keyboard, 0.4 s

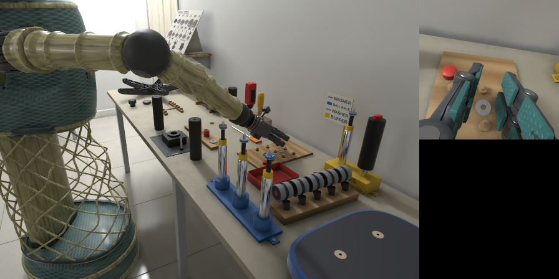R 294 495 1092, 80 55 21, 26 0 -97, 29. Base. Camera 561, 0 42 91, 100 0 0

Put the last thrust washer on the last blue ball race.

> d1 f7 s1 q3
